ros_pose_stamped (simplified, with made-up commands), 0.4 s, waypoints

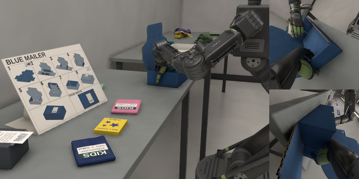R 467 -141 49, 87 -7 -49, 9 100 1, 0, tips 15 44 122, 21 56 121, 4 56 118, -12 73 122, -28 75 109. L 469 109 32, 28 4 -96, 8 100 6, 43, tips 15 -22 125, 21 -84 125, 4 -77 125, -13 -68 122, -27 -70 109. Base. Camera 55 1624 466, 33 -90 -30, -94 -34 -1
right_pose: {position: {x: 0.4668, y: -0.1406, z: 0.0490}, orientation: {x: 0.040, y: 0.863, z: -0.018, w: 0.503}}
right_gripper: {position: 0.0000}
right_thumb: {thumb_x: 0.0147, thumb_y: 0.0436, thumb_z: 0.1220}
right_index: {index_x: 0.0210, index_y: 0.0559, index_z: 0.1213}
right_middle: {middle_x: 0.0043, middle_y: 0.0556, middle_z: 0.1185}
right_ring: {ring_x: -0.0125, ring_y: 0.0731, ring_z: 0.1220}
right_little: {little_x: -0.0278, little_y: 0.0753, little_z: 0.1092}
left_pose: {position: {x: 0.4692, y: 0.1085, z: 0.0320}, orientation: {x: 0.042, y: 0.989, z: 0.027, w: 0.139}}
left_gripper: {position: 0.0431}
left_thumb: {thumb_x: 0.0149, thumb_y: -0.0224, thumb_z: 0.1246}
left_index: {index_x: 0.0208, index_y: -0.0842, index_z: 0.1250}
left_middle: {middle_x: 0.0039, middle_y: -0.0769, middle_z: 0.1254}
left_ring: {ring_x: -0.0126, ring_y: -0.0678, ring_z: 0.1219}
left_little: {little_x: -0.0273, little_y: -0.0696, little_z: 0.1090}
base: {forward: 0.0000, left: 0.0000, turn_left: 0.000}

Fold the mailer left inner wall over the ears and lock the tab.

right_pose: {position: {x: 0.4673, y: -0.1417, z: 0.0418}, orientation: {x: 0.040, y: 0.864, z: -0.021, w: 0.501}}
right_thumb: {thumb_x: 0.0212, thumb_y: 0.0688, thumb_z: 0.1085}
right_index: {index_x: 0.0203, index_y: 0.0442, index_z: 0.1162}
right_middle: {middle_x: 0.0047, middle_y: 0.0456, middle_z: 0.1133}
right_ring: {ring_x: -0.0125, ring_y: 0.0730, ring_z: 0.1220}
right_little: {little_x: -0.0277, little_y: 0.0751, little_z: 0.1092}
left_pose: {position: {x: 0.4688, y: 0.1124, z: 0.0235}, orientation: {x: 0.043, y: 0.993, z: 0.033, w: 0.104}}
left_gripper: {position: 0.0358}
left_thumb: {thumb_x: 0.0150, thumb_y: -0.0306, thumb_z: 0.1247}
left_index: {index_x: 0.0212, index_y: -0.0842, index_z: 0.1251}
left_middle: {middle_x: 0.0039, middle_y: -0.0771, middle_z: 0.1255}
left_ring: {ring_x: -0.0126, ring_y: -0.0696, ring_z: 0.1214}
left_little: {little_x: -0.0274, little_y: -0.0614, little_z: 0.1091}
base: {forward: 0.0001, left: 0.0000, turn_left: 0.000}
